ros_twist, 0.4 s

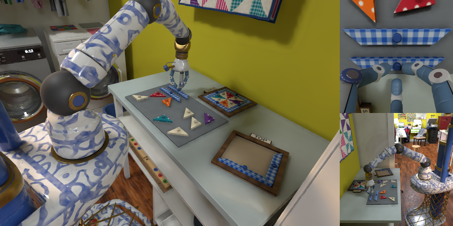R 643 7 48, 0 0 -100, 77 64 0, 21, tips 0 -19 147, 16 9 147, -16 9 147. Base. Camera -168 -445 520, 70 43 -57, 55 -83 4

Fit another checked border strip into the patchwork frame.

twist: {linear: {x: 0.000, y: 0.004, z: -0.026}, angular: {x: 0.00, y: 0.00, z: 0.00}}
gripper: {position: 0.021}
thumb: {thumb_x: 0.000, thumb_y: 0.000, thumb_z: 0.000}
index: {index_x: 0.000, index_y: 0.000, index_z: 0.000}
middle: {middle_x: 0.000, middle_y: 0.000, middle_z: 0.000}
cmd_vel: {linear: {x: 0.000, y: 0.000}, angular: {z: 0.000}}
